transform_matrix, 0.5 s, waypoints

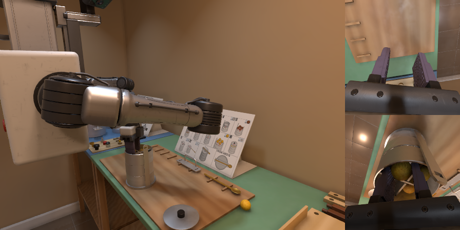R 285 14 1019, 1 -1 -100, 79 62 0, 32. L 379 264 1100, -9 -29 -95, -95 30 0, 42. Base. Camera -31 -741 1331, 55 81 -21, 82 -57 -3
right matrix: -0.618 0.786 0.008 0.285 0.786 0.618 -0.014 0.014 -0.017 -0.002 -1.000 1.019; gripper: 0.032
left matrix: -0.285 -0.954 -0.094 0.379 -0.908 0.300 -0.293 0.264 0.307 0.001 -0.952 1.100; gripper: 0.042
base: 0.000 0.000 0.000

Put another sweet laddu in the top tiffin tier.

right matrix: -0.617 0.787 0.001 0.286 0.787 0.617 -0.011 0.014 -0.009 -0.006 -1.000 1.017; gripper: 0.047
left matrix: -0.286 -0.954 -0.093 0.379 -0.908 0.300 -0.293 0.264 0.307 0.001 -0.952 1.100
